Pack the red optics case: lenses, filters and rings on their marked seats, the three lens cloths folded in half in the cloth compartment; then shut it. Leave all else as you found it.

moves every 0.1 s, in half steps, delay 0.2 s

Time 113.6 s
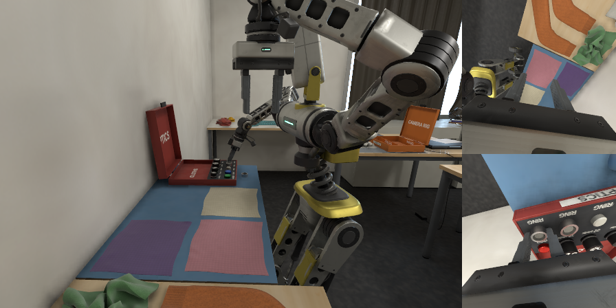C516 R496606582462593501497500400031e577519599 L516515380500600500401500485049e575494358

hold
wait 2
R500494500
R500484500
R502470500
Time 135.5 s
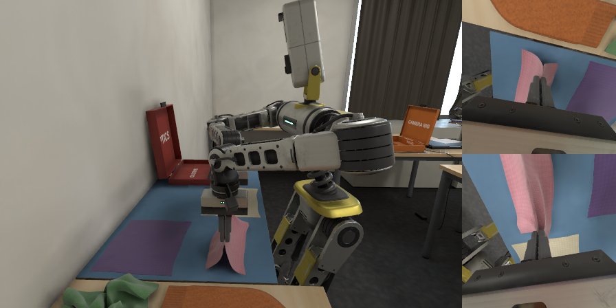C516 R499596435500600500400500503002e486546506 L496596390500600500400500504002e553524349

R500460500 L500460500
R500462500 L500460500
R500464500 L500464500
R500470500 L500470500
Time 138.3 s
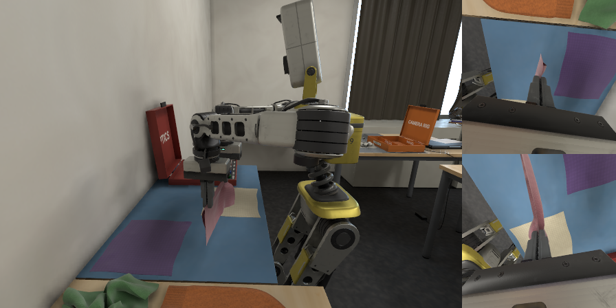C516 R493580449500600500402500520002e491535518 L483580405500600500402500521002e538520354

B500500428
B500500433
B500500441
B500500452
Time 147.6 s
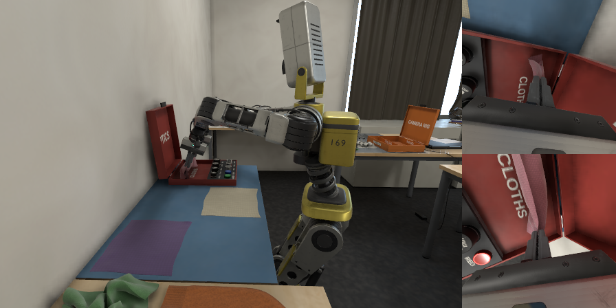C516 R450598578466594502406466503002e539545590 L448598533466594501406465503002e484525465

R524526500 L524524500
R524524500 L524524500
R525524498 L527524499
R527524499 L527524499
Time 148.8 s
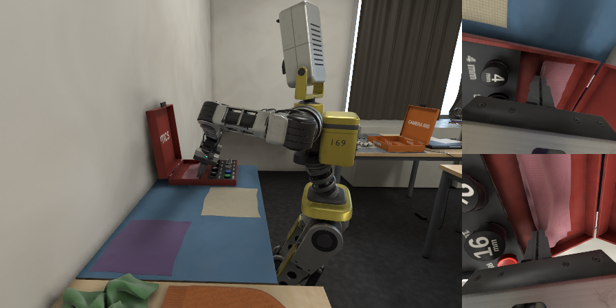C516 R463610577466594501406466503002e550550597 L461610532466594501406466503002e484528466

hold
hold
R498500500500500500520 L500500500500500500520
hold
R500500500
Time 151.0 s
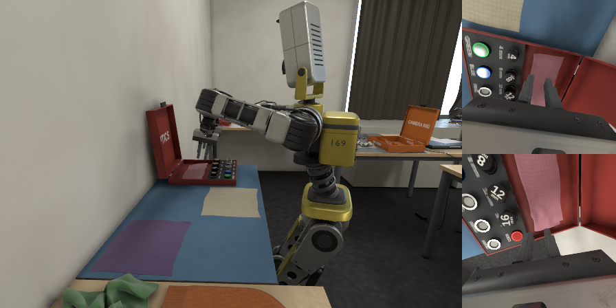C516 R467587577478598501402478503022e548540597 L465587532479598501402479504022e483518461

hold
hold
R503500492498500498528 L503502492500500498528e499492494
R507500481 L507502481501500496500
R513500462501500496500 L513500462499500494500
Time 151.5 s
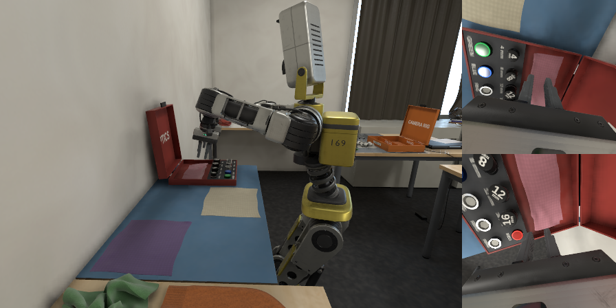C516 R467586577479598501402479503022e547539597 L465586532479598501402479504022e483517461

R520500447501500492500 L518498444499500492500
R525500431500500490500 L523500431500500490500
R526500421500500488500 L526500423500500490500
R529500418500500488500 L529500420498500489500e487484425
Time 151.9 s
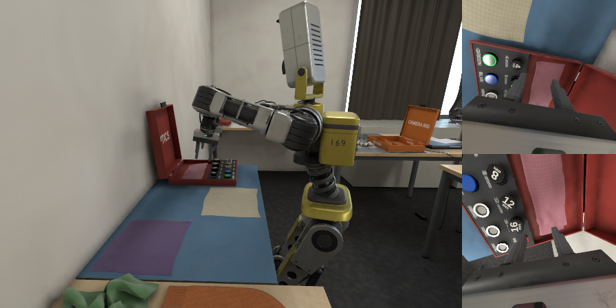C516 R469586570482598501402482504050e546539596 L468586525483599501402483504050e481515454

R529500418498500489500 L529500418498498487500e491486425
R529500420498500489500 L529500418498500487500e494492422
R529500420500500488500 L529500420500500488500e496496420
R529500418500500488500 L531502420500500490500
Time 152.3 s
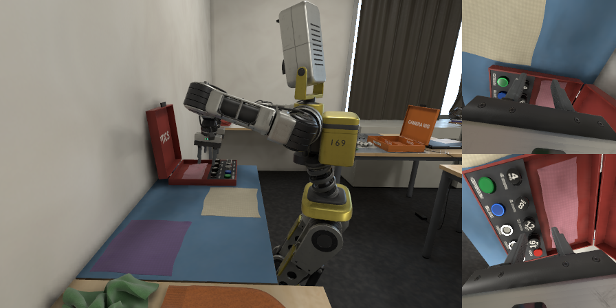C516 R475586553490600500401490504050e540539592 L473586508491600500400491503050e477512438

R531502420500500490500 L531504420498500489500
R532508422 L533506420
R534510423498498498500 L532508422499500496500
R536510423 L534510423
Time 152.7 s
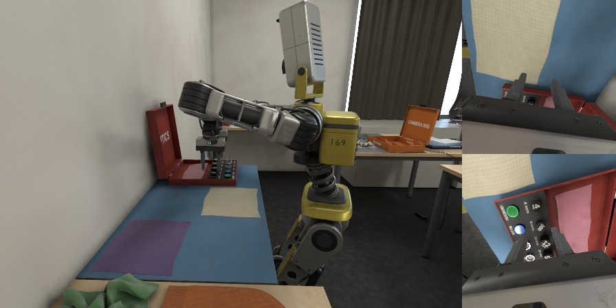C516 R481587535499600501400499504050e533539586 L480587490498600500400498504050e477512421

R536512423 L536512423e521504427
R536514425 L536514423e525506427
R535514427 L535516427e526510432
R534522437 L534524437e524516445
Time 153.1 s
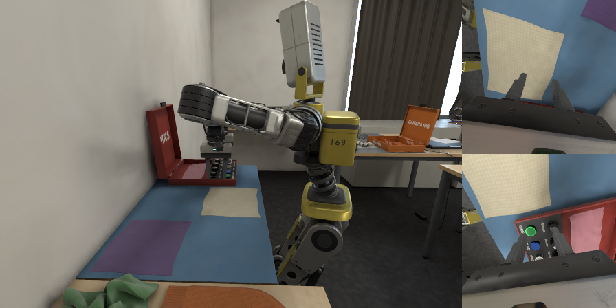C516 R488589519499600500400499503050e527541579 L487589474500600500400500504050e480513405

R533534451e485514473 L533534451
R530546471 L530544471
R525548486 L525548486
R517540495 L519540495
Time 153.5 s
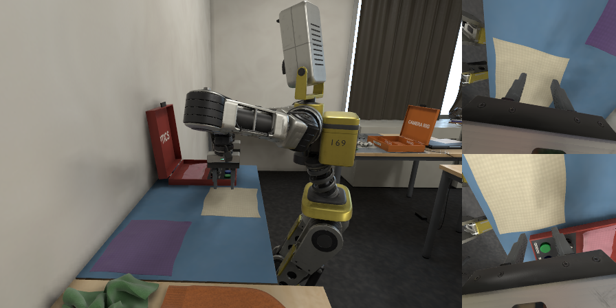C516 R496594505499600500400499503050e523543572 L494594460500600500400500504050e485516392

R510526500 L510526500
R506512501 L504512501
hold
R500500500
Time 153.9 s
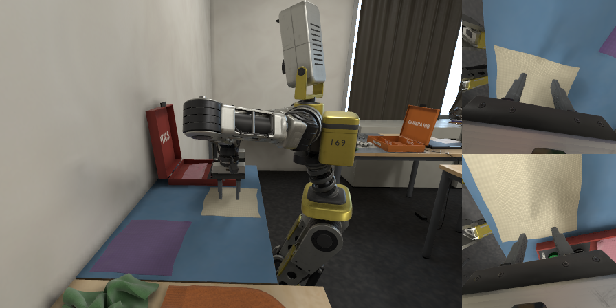C516 R500602503499600500400499503050e523548572 L498602458500600500400500504050e484520393

hold
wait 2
R500508500500500498494 L500508500500500500494
R502518500 L502518500
R506534503 L502534502
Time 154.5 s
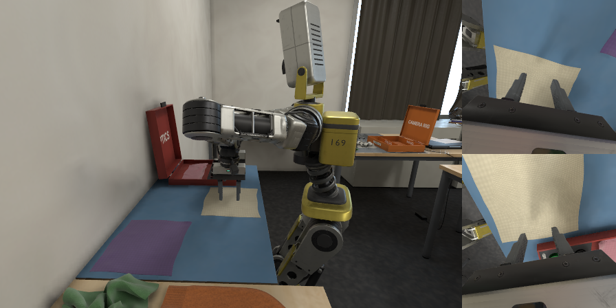C516 R500603503499600500400499503050e523548572 L498603458500600500400500504050e484521393

R508546503 L501546504
R506540503 L501540504e490536508
R504524503 L500524502e496530497
R502510500 L500510500
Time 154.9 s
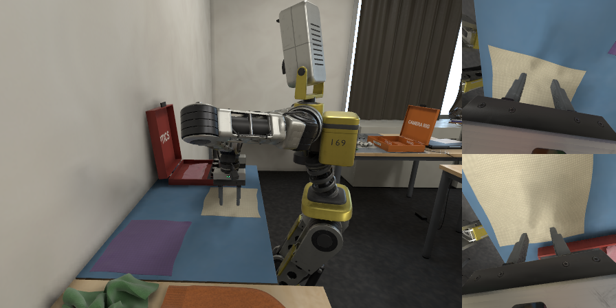C516 R501609504500600500400500503044e524551572 L499609459500600500400500504050e482524396

R502504500 L500504500
hold
hold
hold
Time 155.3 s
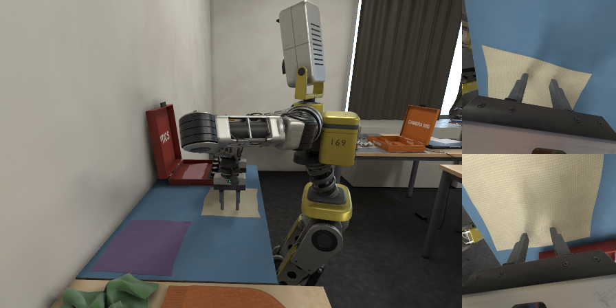C516 R501613504500600500400500503044e525553572 L499613459500600500400500504044e481528396

hold
R500502500 L500502500
R500504500 L500504500
R500508500 L500508500
R500512500 L500512500
R500510500 L500510500
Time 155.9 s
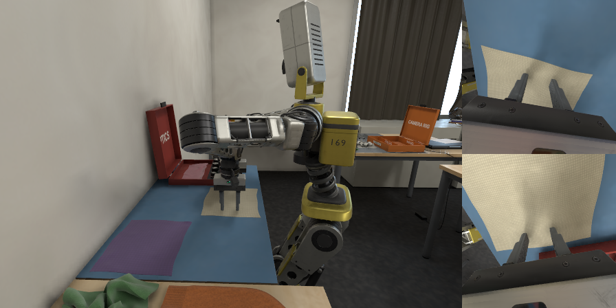C516 R501613504500600500400500503044e525553572 L499613459500600500400500504044e481529396

R500506500 L500506500
R500504500
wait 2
R500504500500500500497 L500502500500500500497
hold
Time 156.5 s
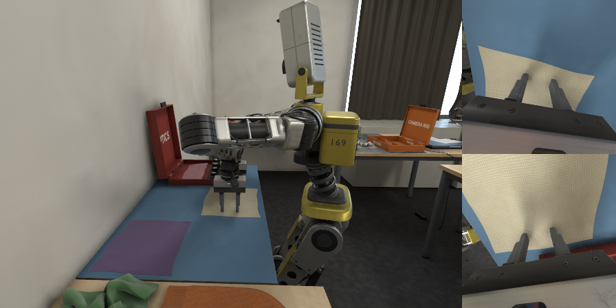C516 R501615504500600500400500503044e525554572 L499615459500600500400500504044e481530396

R500504500500500500497
R498504500500500500497 L500502500500500500497
hold
R500504500500500500497 L498502500500500500497
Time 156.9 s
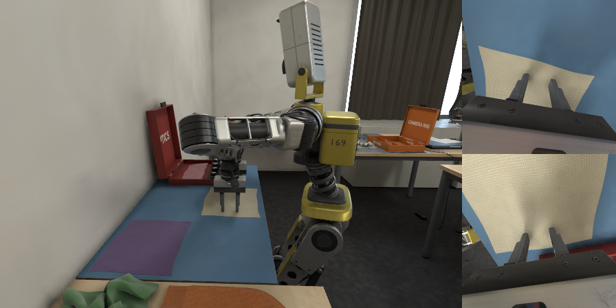C516 R501615504500600500400500503040e525554572 L499615459500600500400500504039e481530396

hold
R500504500500500500497 L498502500500500500497
hold
R498504500500500500497 L500502500500500500497
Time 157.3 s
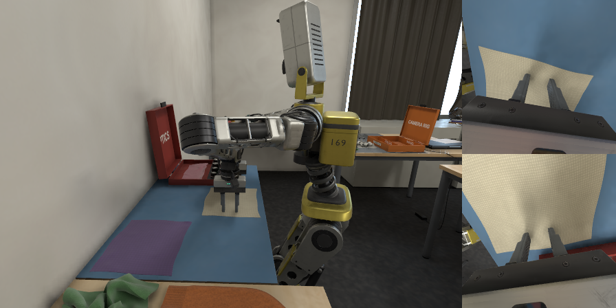C516 R501615504500600500400500503035e525554572 L499615459500600500400500504034e481530396

hold
R500504500500502500497 L500504500500500500497
hold
R500504500500500500497 L500502500500500500497
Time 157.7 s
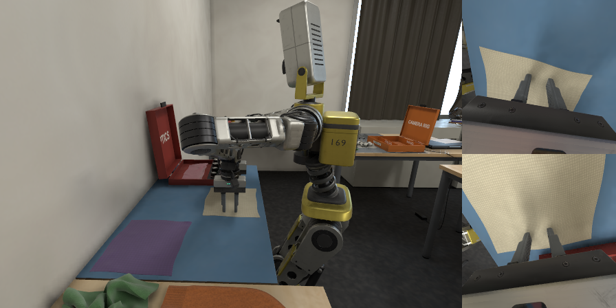C516 R501615504500600500400500503031e525554572 L499615459500600500400500504029e481530396

hold
R500504500500500500497 L498502500500500500497
hold
R500504500500500500497 L498502500500500500497
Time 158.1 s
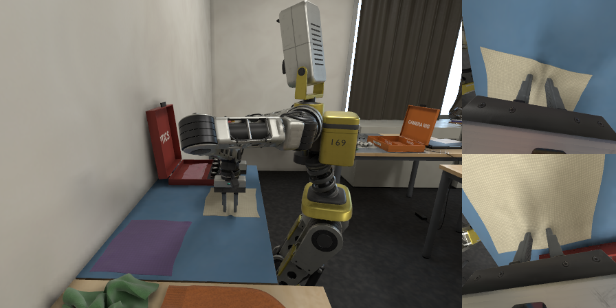C516 R501615504500600500400500503026e525554572 L499615459500600500400500504024e481530396

hold
R498504502500500500497 L500502500500500500497
hold
R498504502500500500497 L500502500500500500497
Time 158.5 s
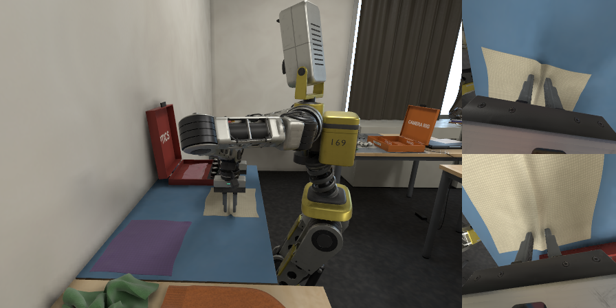C516 R502615504500600500400500503022e525554572 L499615459500600500400500504019e481530396

hold
R500504500500500500497 L500502500500500500497
hold
R500504500500500500497 L498502500500500500497
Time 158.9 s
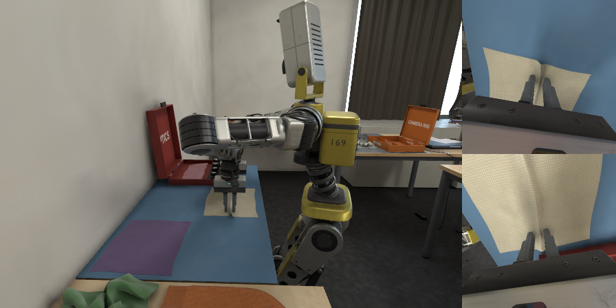C516 R501615504500600500400500503018e525554572 L499615459500600500400500504014e481530396

hold
R500504502500500500497 L498502500500500500497
hold
R500504502500500500497 L500502500500500500497
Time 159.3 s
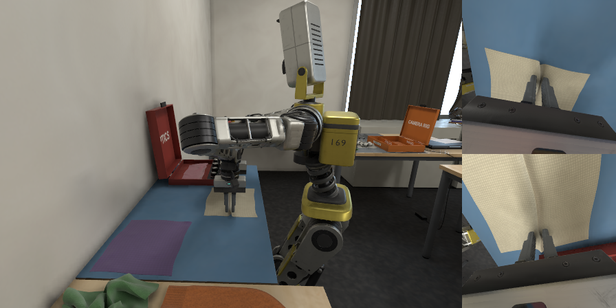C516 R501615504500600500400500503013e525554572 L499615459500600500400500504008e481530396

hold
R500504502500500500497 L500502500500500500497
hold
R498504502500502500497
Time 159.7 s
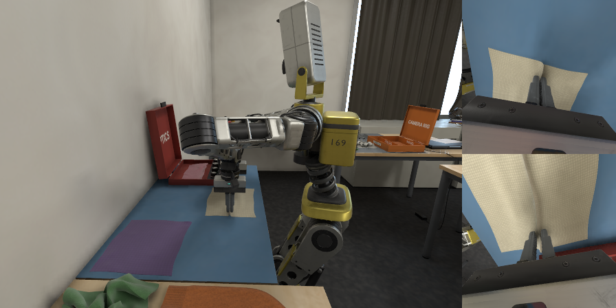C516 R501615504500600500400500503007e525554572 L499615459500600500400500504002e481530396

L500502500500500500507
hold
hold
hold
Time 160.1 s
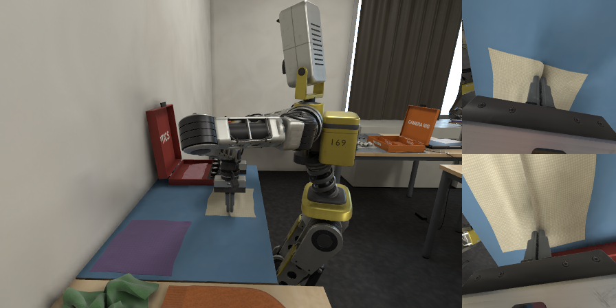C516 R501615504500600500400500504002e525554572 L499615459500600500400500504002e481530396

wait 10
R500500500 L500500500500500500490
R500494502 L500494500
R498484502 L498484500
R500474500 L500474500
R500468500 L500466500
R498464500 L498462500
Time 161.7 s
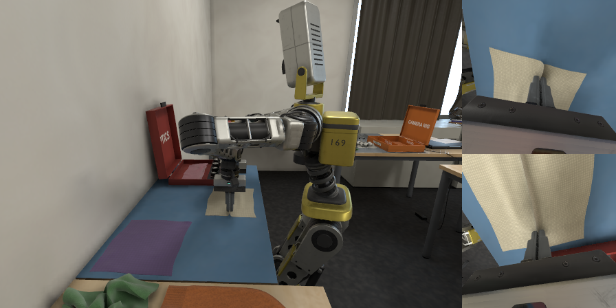C516 R501613504500600500400500504002e525553572 L499613459500600500400500504002e481529395

R498462500 L498462500
R500462500 L500464500
R500462500 L498462500
R498462502 L498462500
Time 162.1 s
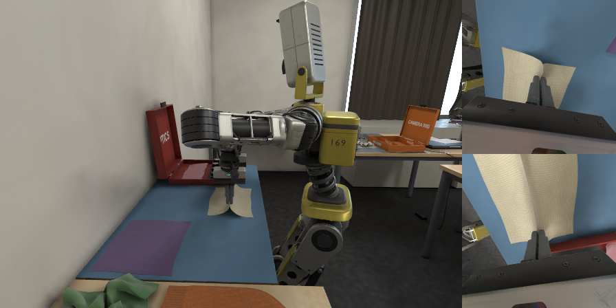C516 R501606504500600500400500504002e524550572 L498606459500600500400500504002e483525393

R496462501 L496462499
R494462501 L496464501
R492464501 L494464501e509476496
R489464502 L492464501
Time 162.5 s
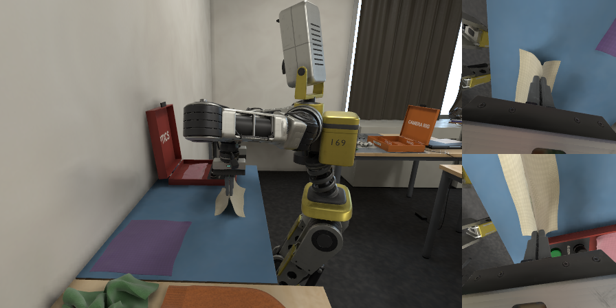C516 R501597504500600500400500504002e523545573 L498597459499600500400499504002e485522391

R491464503 L489462502
R490462500 L489464502
R492466501 L492468501
R492472501 L494472501
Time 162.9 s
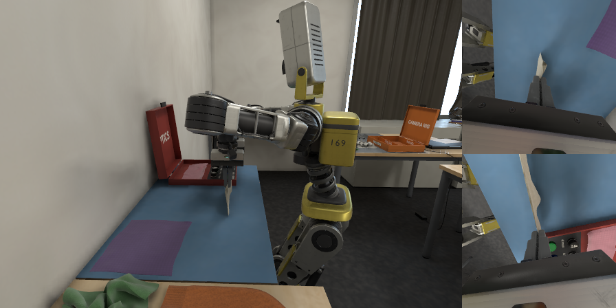C516 R499589504500600499400500504002e523541572 L496589459500600500400500504002e486517390

R496480501 L496480501
R498488502 L496488501
hold
hold
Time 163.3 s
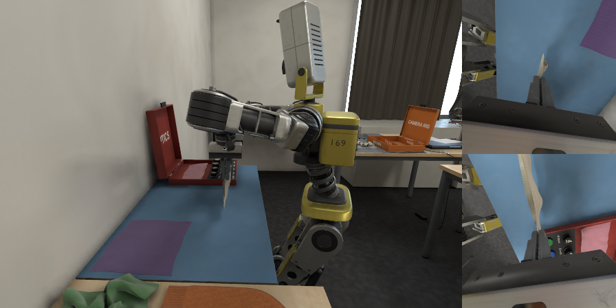C516 R497583504500600500400500504002e522538572 L495583460500600500400500504002e488515389

hold
hold
hold
R492496501 L496496499
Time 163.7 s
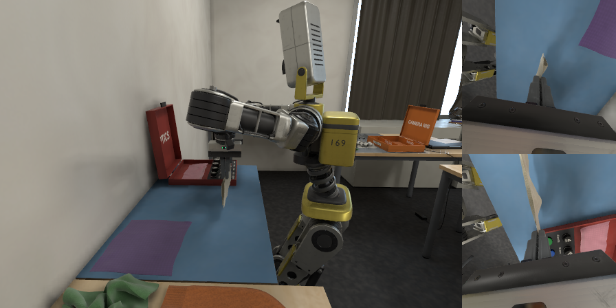C516 R497583505500600500400500504002e522537572 L495583460500600500400500504002e488515389

R484492501 L488492500
R473484503502500502500 L473484503500500502500
R461478503501500504500 L461476503499500504500
R450472505501498506500 L452470506499500506500
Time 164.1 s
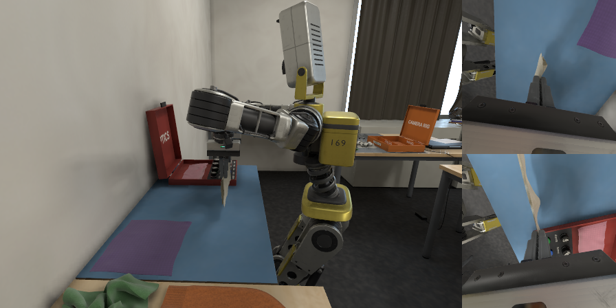C516 R495581505500600500400500504002e522537571 L493582460500600500400500504002e488515389

R444468508501500506500 L448468507501500506500
R445470514501500508500 L447472513501500508500e498482512
R448476519499500508500 L448476519501500508500
R450482530499500508500 L452482530499500508500
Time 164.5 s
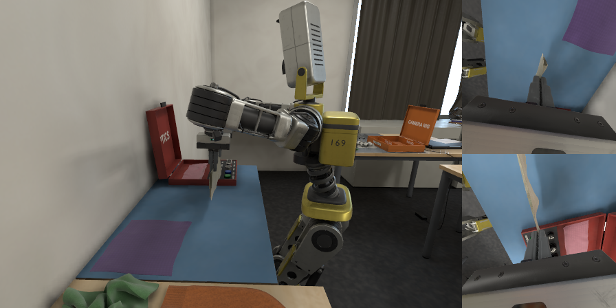C516 R484575506496600500400496504002e520533569 L483575461496600500400496504002e488513389

R453486538501500506500 L454486539501500506500
R457492547501500506500 L457492547501500506500
R460498552501500508500 L462498552501500508500
R462500556501500508500 L463500556501500508500
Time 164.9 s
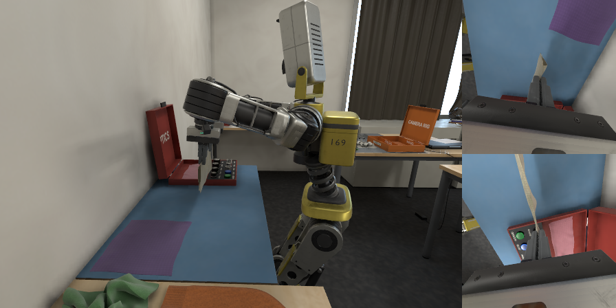C516 R474572513491600500400491503002e521531570 L472572468491600500400491504002e485510395

R463500558501500508500 L461500558501500508500e484490558
R463500556501500508500 L462500556501500508500e485490558
R463500558501500508500 L463498556501500508500e488494557
R463502558501500506500 L465500559501500508500e488498557
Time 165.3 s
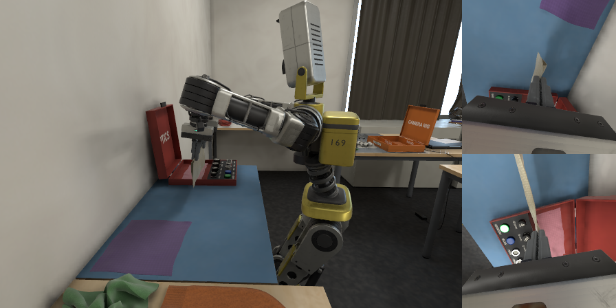C516 R466571525485599500401485503002e524531574 L464572480486599500401486504002e481508408

R465502559501500506500 L465502559501500508500e489500559
R467502559501500508500 L467502559501500506500e491502559
R469504559501500508500 L469504559501500506500e495502560
R471506560501500506500 L473506560501500508500e497506560
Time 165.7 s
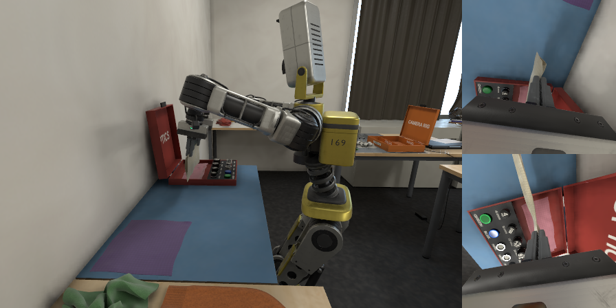C516 R458572538480598501402480503002e526531578 L457572493480598500402480503002e479508420

R475506562501500506500 L475508562501500508500
R477508563501500508500 L475508562501500508500
R476508565499500508500 L477506563501500508500
R477508563499500506500 L477508563501500508500
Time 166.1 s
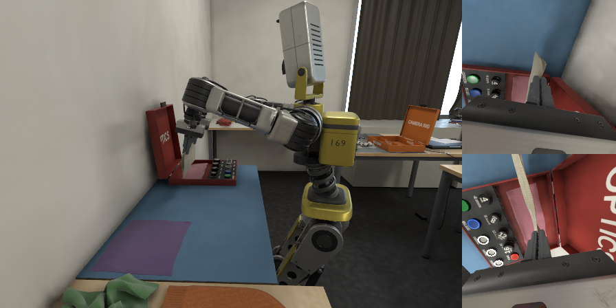C516 R453573551476597501403475503002e529532582 L451573506476597500403476503002e478509434

R477508563501502506500 L477508563501500506500
R477508563501500508500 L477508563501500506500
R477508563501500508500 L477508563501500508500
R480508557501500506500 L480508557501500508500
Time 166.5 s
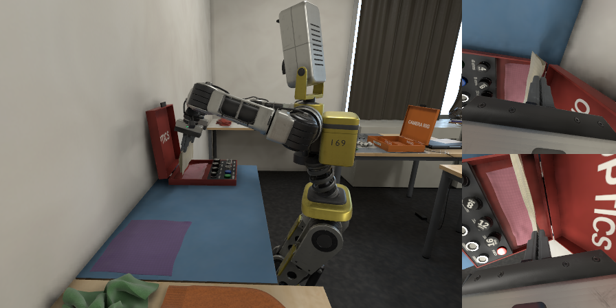C516 R448575565471596501404471503002e532534584 L446575520471596500404471503002e479513448

R481506547501500506500 L481506547501500506500
R486504534 L486504532
R492502521 L492502521502500502500
R497500508 L496500509
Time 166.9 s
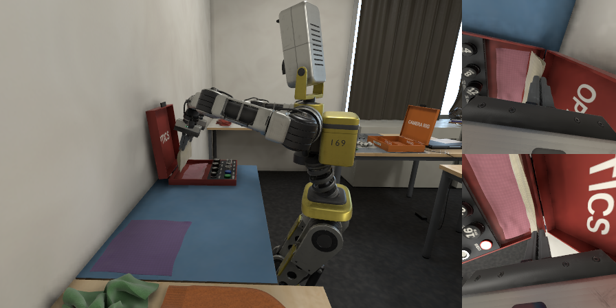C516 R444576576466594501406466503002e533535585 L442576531467594500406467503002e483518462

hold
hold
R500500500
hold
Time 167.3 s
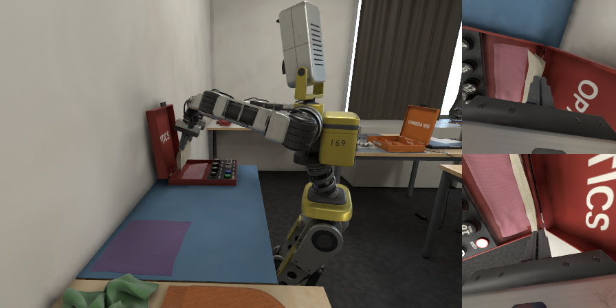C516 R443576578466594501406466503002e532535585 L441576533466594501406466503002e484519465

hold
hold
hold
hold
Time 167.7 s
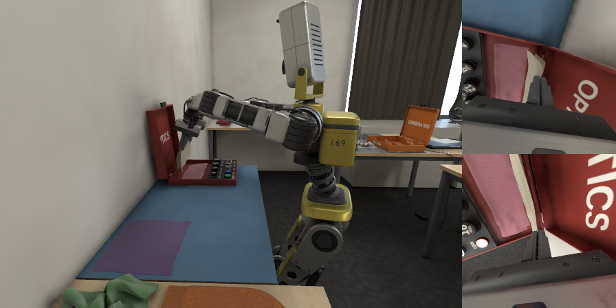C516 R443576578466594501406466503002e532535585 L441576533466594501406466503002e484519465

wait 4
R496500501 L496502499
R492502501 L492504501e503498505
R486506500 L486506501
R480510500 L480506500
